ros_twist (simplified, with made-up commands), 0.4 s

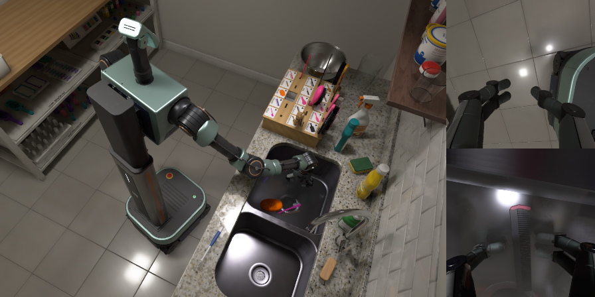R 424 -631 703, 0 0 -100, 46 -89 0, 42, tips 0 -30 130, 12 29 131, -12 29 130. L 131 352 386, 7 13 -99, -2 -99 -14, 32, tips 0 25 145, 12 -24 147, -12 -23 146. Base. Camera -451 -783 2193, 44 33 -84, 65 -76 4

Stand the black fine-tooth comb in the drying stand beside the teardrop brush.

right_twist: {linear: {x: 0.000, y: 0.000, z: -0.003}, angular: {x: 0.00, y: 0.00, z: 0.00}}
right_gripper: {position: 0.028}
right_thumb: {thumb_x: 0.000, thumb_y: 0.018, thumb_z: 0.000}
right_index: {index_x: 0.000, index_y: -0.019, index_z: 0.000}
right_middle: {middle_x: 0.000, middle_y: -0.021, middle_z: 0.000}
left_twist: {linear: {x: 0.000, y: 0.000, z: 0.000}, angular: {x: 0.00, y: 0.00, z: 0.00}}
left_gripper: {position: 0.032}
left_thumb: {thumb_x: 0.000, thumb_y: 0.000, thumb_z: 0.000}
left_index: {index_x: 0.000, index_y: 0.000, index_z: 0.000}
left_middle: {middle_x: 0.000, middle_y: 0.000, middle_z: 0.000}
cmd_vel: {linear: {x: 0.000, y: 0.000}, angular: {z: 0.000}}
